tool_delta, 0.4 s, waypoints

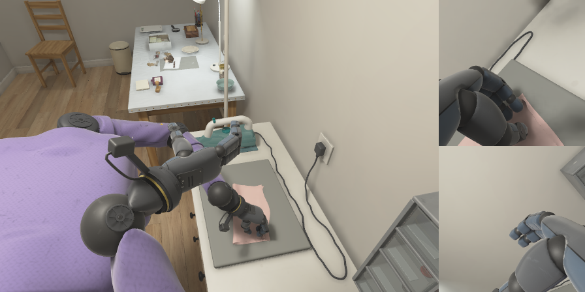R -28 275 353, 0 5 100, 100 7 0, 83, tips 17 -11 104, 26 92 107, 7 92 107. L 106 781 471, 7 100 0, -100 7 0, 14, tips 17 -25 105, 26 -54 106, 7 -54 106. Camera 1652, -1 66 75, 100 1 0

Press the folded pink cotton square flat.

R500500500 L500503517500500500501t500499500i500499499m500499499
